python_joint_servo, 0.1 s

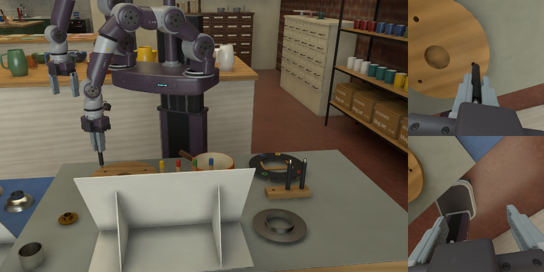R joints 20 6 21 127 1 26 -20, 318 -280 290, 0 1 -100, 0 -100 -1, 94. L joints -35 48 25 81 0 27 33, 415 -56 127, 0 1 -100, -4 -100 -1, 15. Torso joints 816. Base. Camera 1298 762 645, -84 -38 -38, -41 91 -1
right.servo_j([0.343, 0.112, 0.364, 2.209, 0.015, 0.455, -0.357])
right.gripper.move(0.094)
left.servo_j([-0.606, 0.842, 0.428, 1.414, -0.008, 0.463, 0.573])
left.gripper.move(0.015)
torso.move(0.816)
base.move(0.000, 0.000, 0.000)

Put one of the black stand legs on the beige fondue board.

left.servo_j([-0.608, 0.840, 0.441, 1.425, -0.009, 0.441, 0.576])
left.gripper.move(0.000)
